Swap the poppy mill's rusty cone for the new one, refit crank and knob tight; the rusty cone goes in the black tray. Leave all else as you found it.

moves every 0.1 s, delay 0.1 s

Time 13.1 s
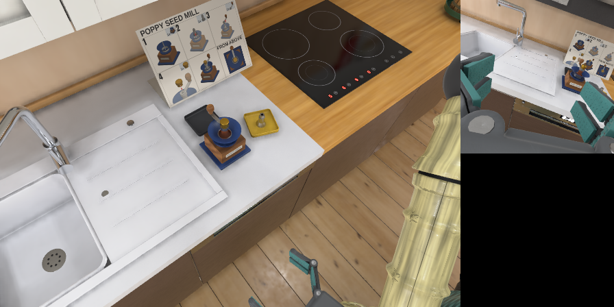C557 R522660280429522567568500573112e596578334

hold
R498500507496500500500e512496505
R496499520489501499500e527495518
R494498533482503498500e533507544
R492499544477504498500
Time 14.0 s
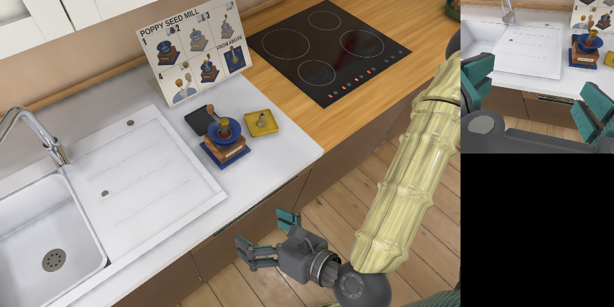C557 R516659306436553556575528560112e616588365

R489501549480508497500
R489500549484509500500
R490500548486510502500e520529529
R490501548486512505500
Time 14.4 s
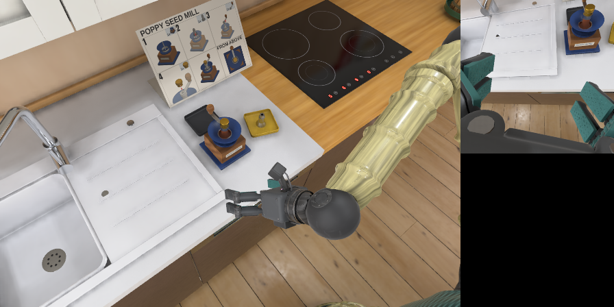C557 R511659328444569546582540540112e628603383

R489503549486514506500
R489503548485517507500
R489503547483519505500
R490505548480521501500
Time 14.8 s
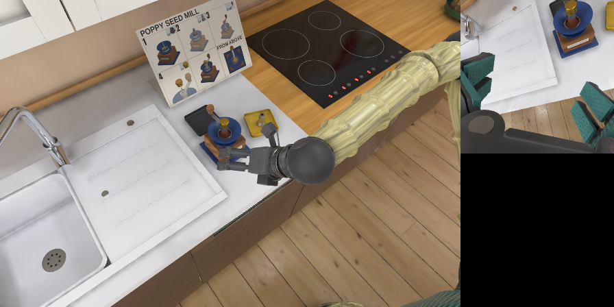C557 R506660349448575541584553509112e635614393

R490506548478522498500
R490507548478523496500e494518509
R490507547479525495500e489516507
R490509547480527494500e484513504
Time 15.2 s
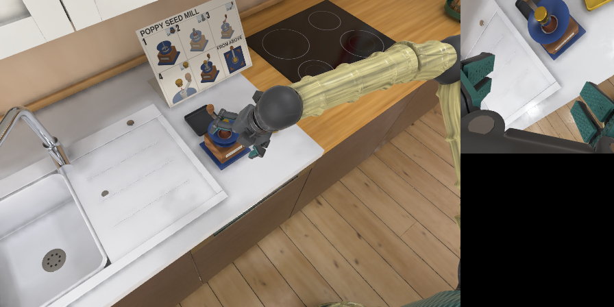C557 R501663374466590527580543458112e634623399

R490512546480529492500
R490514545481531490500
R490516543483533488500
R491517540485534486500
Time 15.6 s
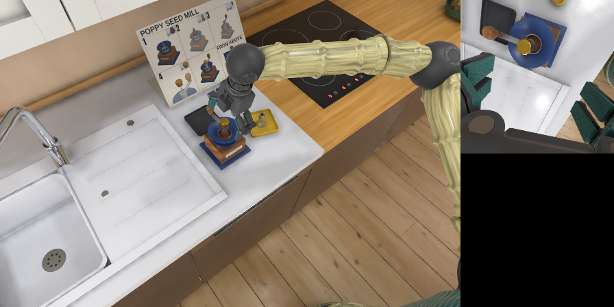C557 R498668391485598511558517421112e627627399

R493516533490530489500
R495514523496523495500
R498508512500514499500
R500502504
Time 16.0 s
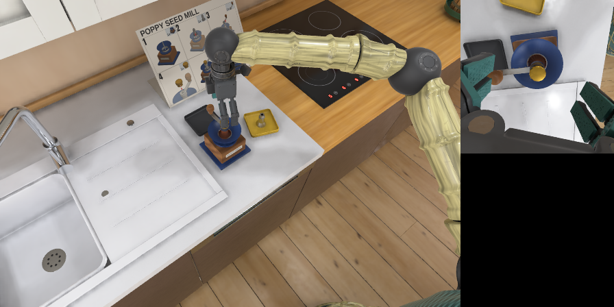C557 R495675405500600499523499403112e615630397

R500500500502501500500
hold
R500500499500500500460
R499505498500498500460e499506502
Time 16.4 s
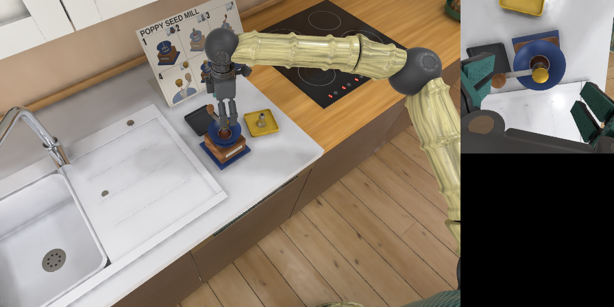C557 R495675405500600500520500402112e615630397

R498515496500495500460
R497520496500494500460
R498519497500496500474
R500516497
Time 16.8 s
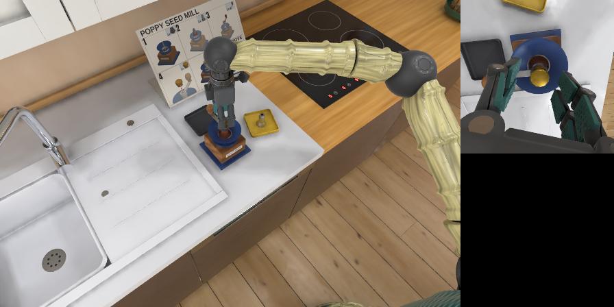C557 R494683404500600500527500404042e614633398

R500514498
R500510500
hold
hold
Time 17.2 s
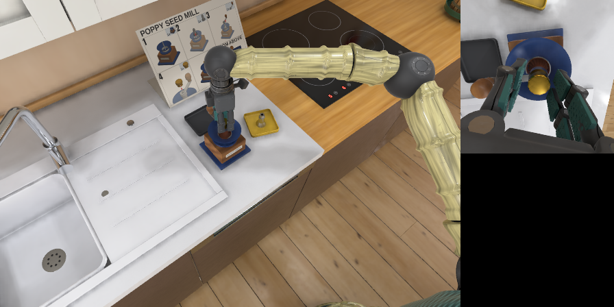C557 R494687404500600500527500404042e614635399

R500499499500499500460
R500500499500500500460
R500500499500500500460
hold
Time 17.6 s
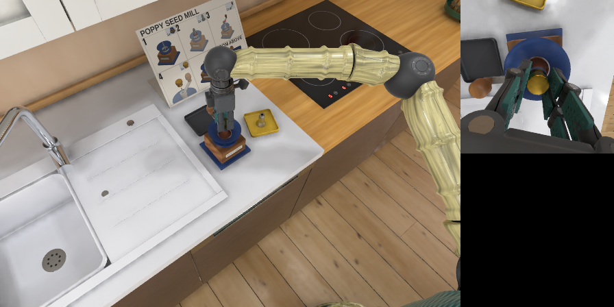C557 R494687403500600500527500404027e615635399

hold
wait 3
R500500501500478500500
R499500501500456500500
R499500501500447501500e500512505
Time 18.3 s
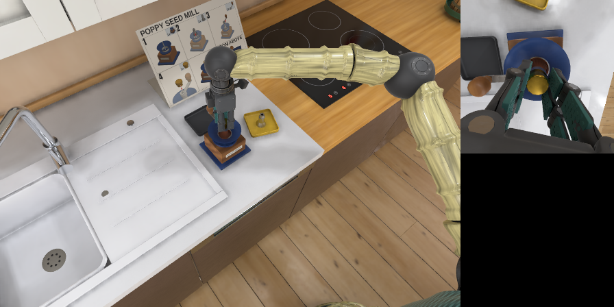C557 R494687403500600500547500412027e614636399

R499500501499446501500
R499500501499447500500
R499500501499447500500
R498500501499447501500
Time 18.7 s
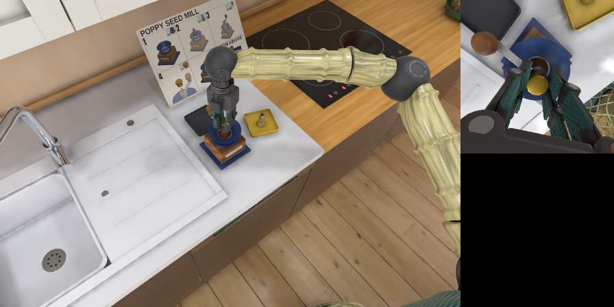C557 R495687403501600500596499472027e614640401

R498500501499447501500e499511504
R498499501500447501500
R498499501499447501500
R498499501499447501500
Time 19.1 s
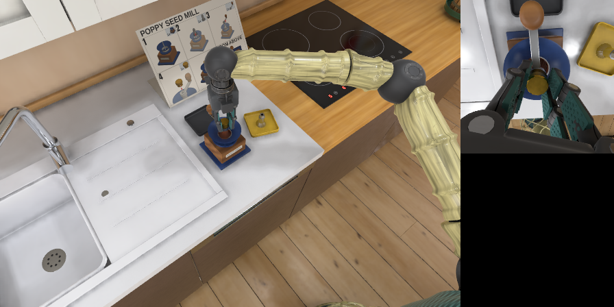C557 R495687403501600500592499540027e614643402

R498499501499447501500e499511503
R498499501499447501500
R498499501499448501500
R498499501499449501500
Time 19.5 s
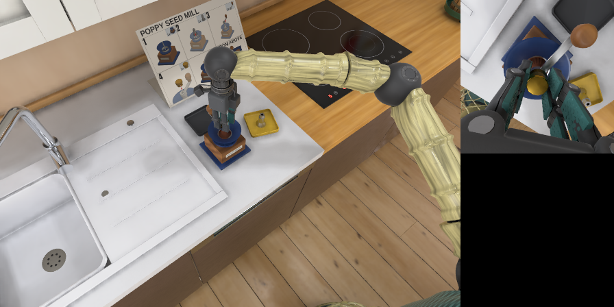C557 R495687403501600501527499596026e613647403

R498499501498450501500
R498499501498450501500
R498499501498449501500e498509502
R498499500499449500500
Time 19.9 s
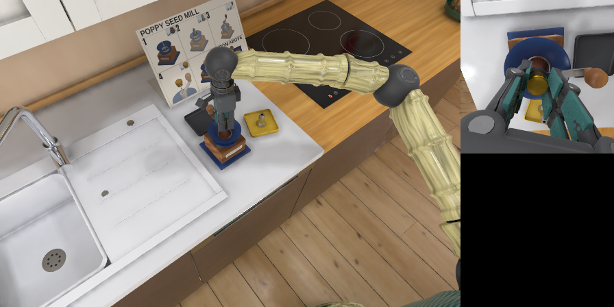C557 R495687403500600501453500588026e614650404

R498499500499450500500
R498499500499450500500
R498499500499449500500e497507501
R498499500499449500500
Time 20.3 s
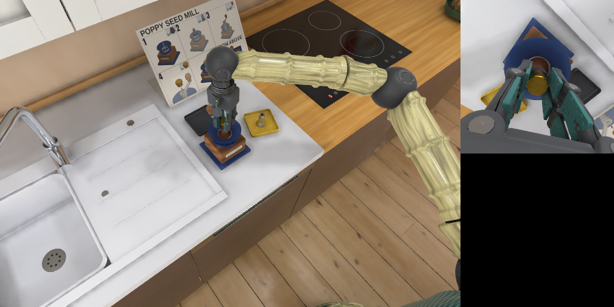C557 R495687403500600501409500541026e613651404

R498499500499449500500
R498499500499449500500
R498499500499449500500
R498499500499450500500e496508501
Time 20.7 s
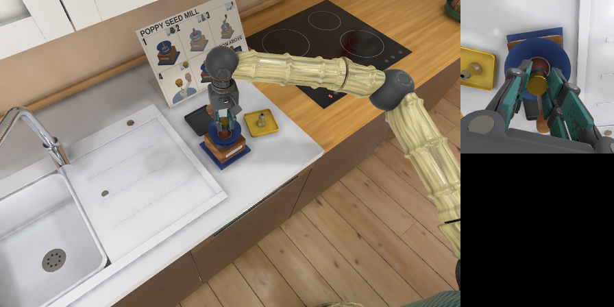C557 R495687403500600500409500458026e613654404

R498499500500453500500
R498499500500470500500
hold
hold
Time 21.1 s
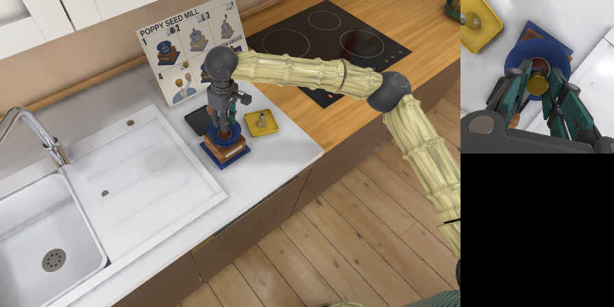C557 R495687403500600500443500418026e612656405

hold
R498499501500501500514
R498499500500507501509
R499499499500525500500e505475495
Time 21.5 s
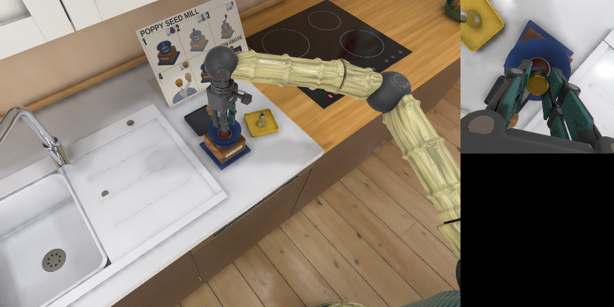C557 R494687403500600500442500418038e612656405

R500500499501544500500e508449488
R501497499501552500500e507452487
R501498499501552500500
R500500501500552500500
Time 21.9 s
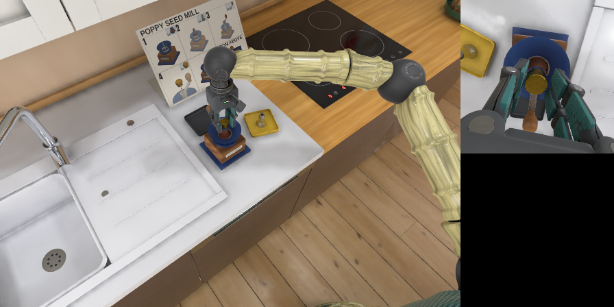C557 R494687403500600500408500460036e614641401

R500500501500552501500
R500499499501551500500
R500499498501551500500
R499499499501552500500
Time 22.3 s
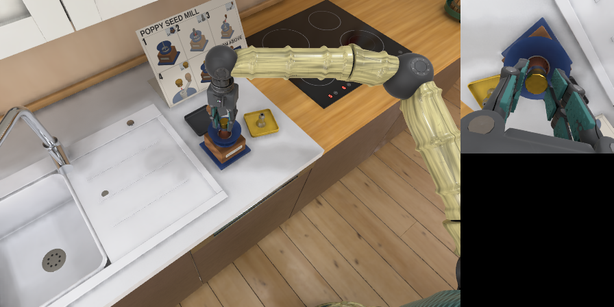C557 R494687404500600500407500537036e615636399

R500500500501552500500
R500500500501552500500
R500499499501551500500
R500499499500551500500
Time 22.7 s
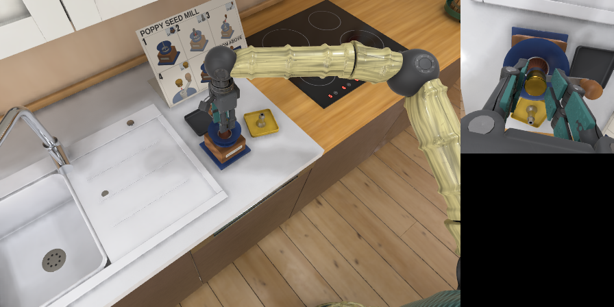C557 R494687404500600500460500592036e615631397

R500499500500552500500
R500500500501552500500
R500500499501551500500e499490495
R500499499501551500500
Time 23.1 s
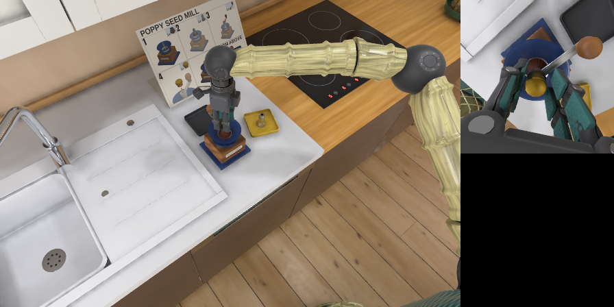C557 R494687403500600500545500589036e614625394

R501500500501552500500
R500499500501552500500
R500499499500553499500
R499499499500554500500
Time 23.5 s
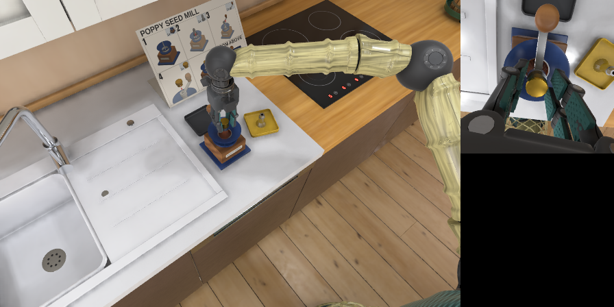C557 R494687404500600500595500531036e613619390

R500499500501554500500
R501499500501554499500
R500499499501555499500
R500500499501555500500
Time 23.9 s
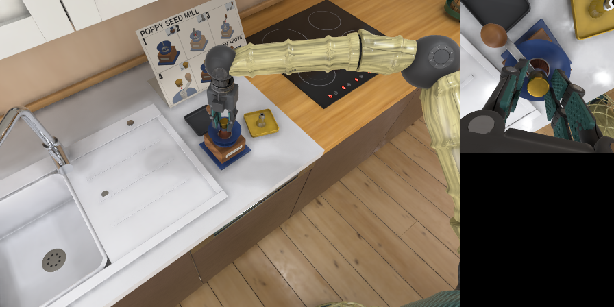C557 R494687404500600500592500461036e612614386

R500500499501554500500
R500499500501547500483e493482483
R500499500500525499500
R500499499500498500500
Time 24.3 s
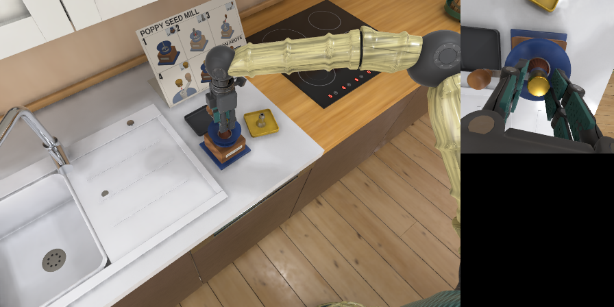C557 R494687403500600500533500406029e610605379

R499499501500471500500
R499499501499452500500
R499499501499445501500
R499499501499444501500
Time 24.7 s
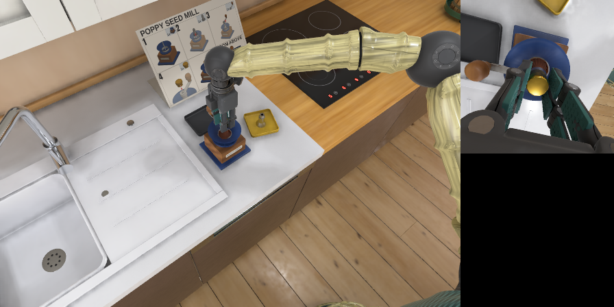C557 R494687403501600500565500424027e611609382

R499499501499444501500
R499499501499444501500
R499499501499444501500
R499499501499444501500
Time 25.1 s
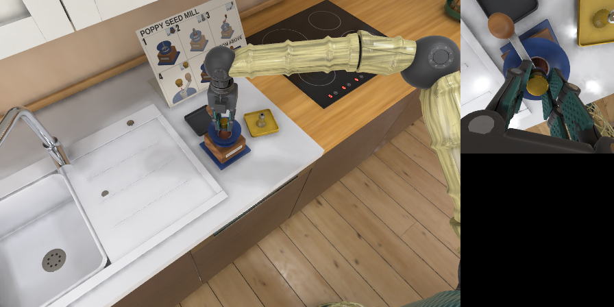C557 R495687403501600500600499507027e613618389

R498499501499445501500
R498499501499447501500
R498499501499447501500
R498499501498446501500
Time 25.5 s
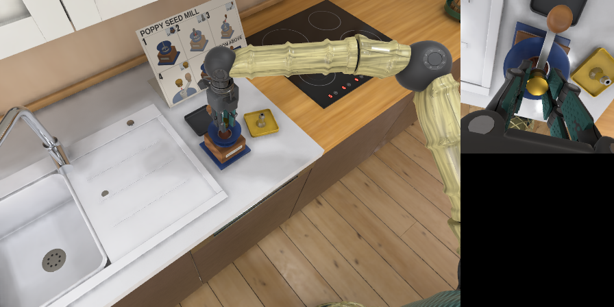C557 R495687403501600501564499577027e614623393

R498499501498447501500
R498499501498447501500
R498499501498447501500
R498499501498447501500
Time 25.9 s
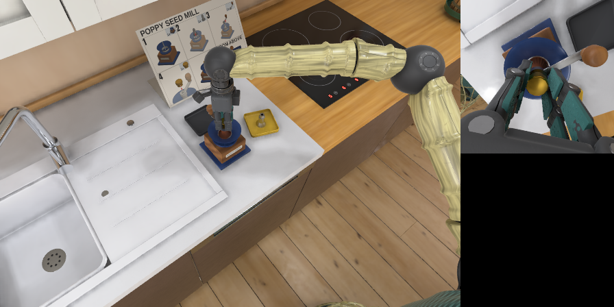C557 R495687403501600501500499600026e614628395

R498499501498447501500
R498499501498446501500
R498499500499446501490
R498498501499447501500
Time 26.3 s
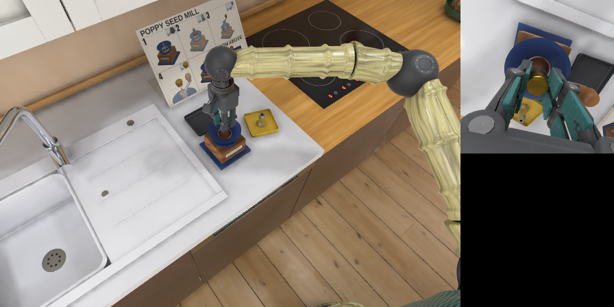C557 R495687403500600500423500563026e615634398

R498498501499447500500
R498498500499447500500
R498498500499447501500
R498498500499447501500
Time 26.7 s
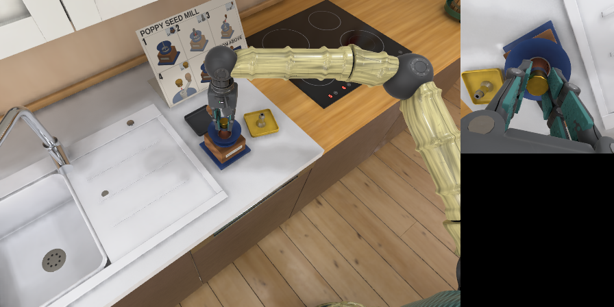C557 R495687403501600500400501490026e615638400

R498498500499446501500
R498498500499447501500
R498498500499455501500
R498498501499475501500
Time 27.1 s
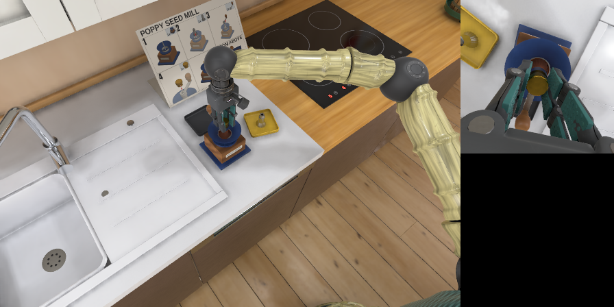C557 R495687403501600500435501424026e614641401

hold
R499498501500498501500
hold
hold
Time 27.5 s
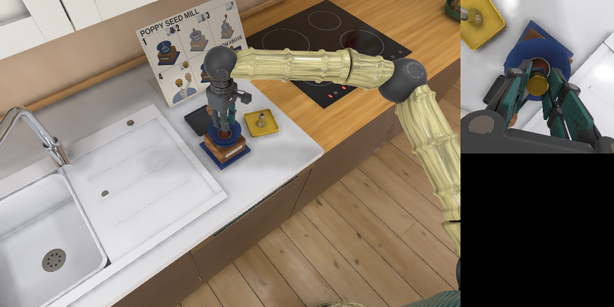C557 R495687403501600500446501416026e614642401

R498498500500501501514
R498498500500507501509
R499499500500524501500e502492498
R501500500500542500500
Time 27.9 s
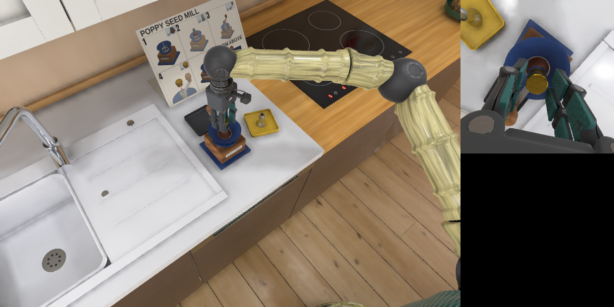C557 R494686403501600500443500418040e614641401

R501499500501550500500
R500499500501552500500
R500499500501552500500
R500500499501552500500
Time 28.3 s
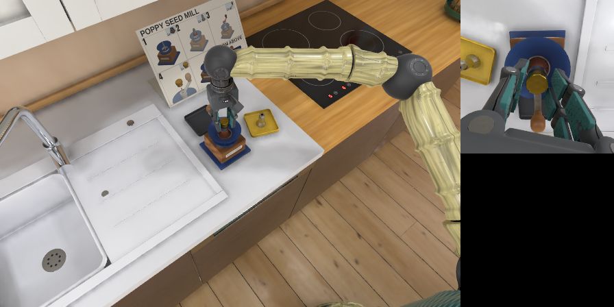C557 R494686404500600500401500484036e615635399

R499499499501552500500
R500499499501552500500
R500500499501552500500
R500499500501552500500
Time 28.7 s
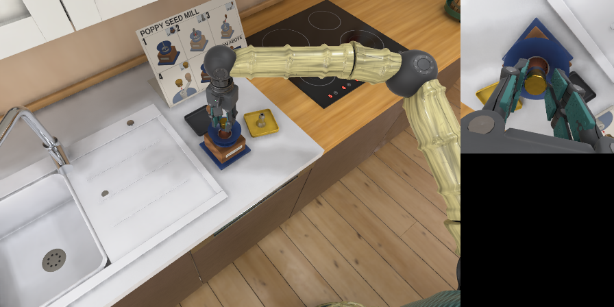C557 R494686403500600500414500551036e614632397

R500500500500552500500
R500499500501552500500
R500499499501552500500
R500499499501552500500
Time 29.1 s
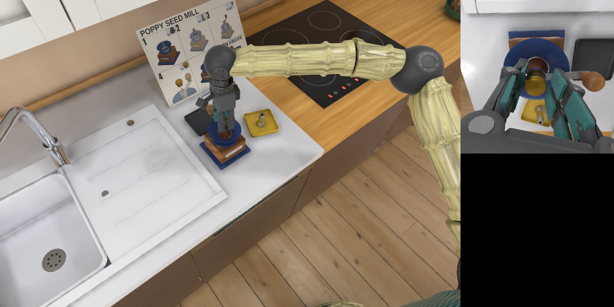C557 R494686404500600500485500599036e614625394

R500500499501552500500
R501500500501552500500
R500499500501552500500
R500499499501553500500
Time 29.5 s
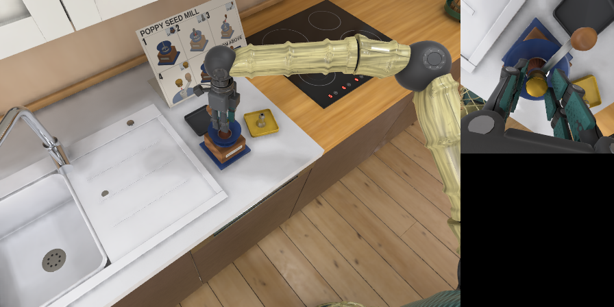C557 R494686404500600500559500581036e614620391

R499499499501554500500
R500500499500554500500
R500499499501554500500
R501499500501555499500
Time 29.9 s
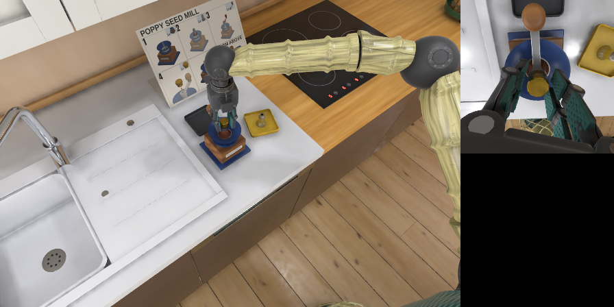C557 R494686403500600500599500512036e612613386

R500499500501555500500
R500500499501554500500
R500499499501554500500
R500499499501555499500
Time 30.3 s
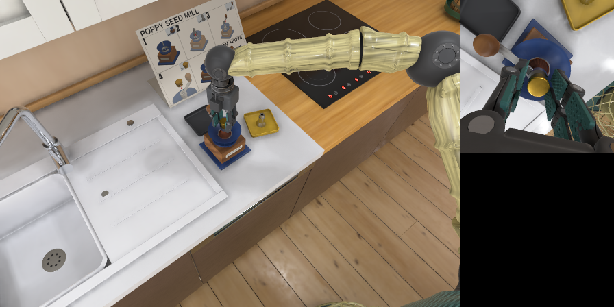C557 R494686403500600500582500443036e611607381

R500499500500547499483
R500500500500525500500
R500500501500498500500
R499500501500471500500
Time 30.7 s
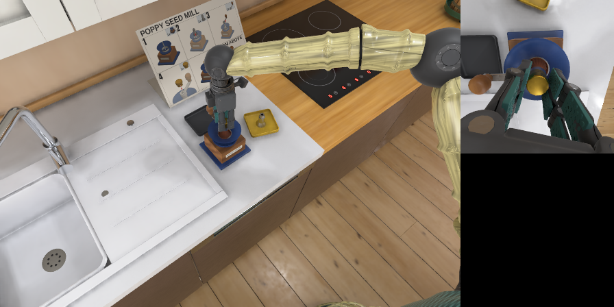C557 R494686403500600500533500406027e608602376

R499500501500452501500
R499500501499445501500
R499499501499444501500
R499499501499444501500
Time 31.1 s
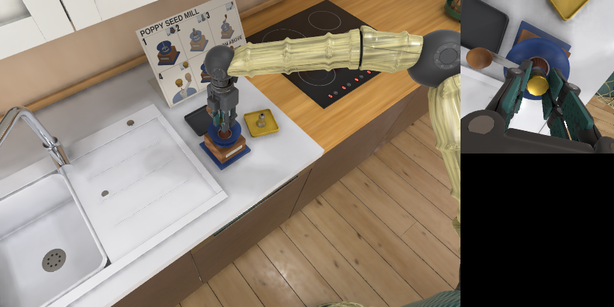C557 R494686403500600500585500448027e611609383

R499499501499444501500
R499499501499444501500
R499499501499444501500
R499499501499444501500
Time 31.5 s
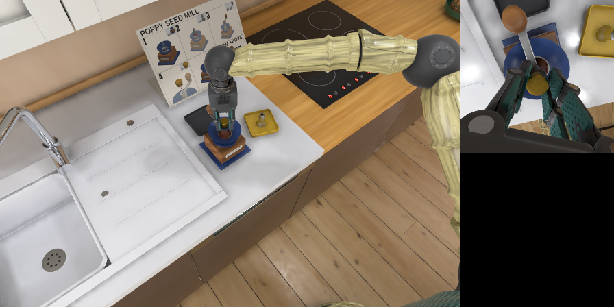C557 R495686403501600500598499518027e613614387

R499499501499444501500
R499499501499445501500
R498499501498446501500
R498499501498447501500
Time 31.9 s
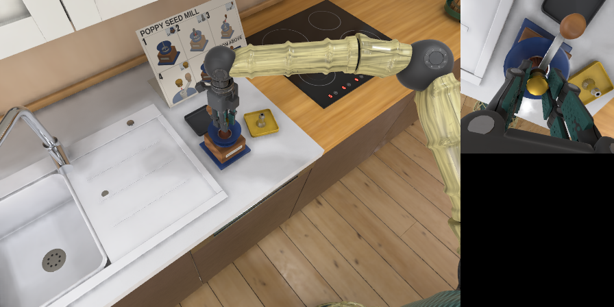C557 R495686403501600501546499589026e614623393

R498499501498447501500
R499499501498447501500
R499499501498446501500
R499499501498446501490
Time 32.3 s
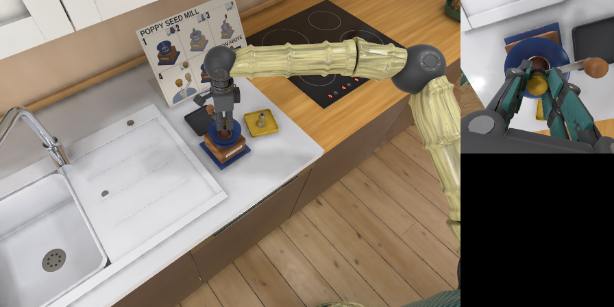C557 R495686403501600500470500595026e615628396

R498499501499447501500
R498499501499447500500
R498499501499447500500
R498499501499447500500
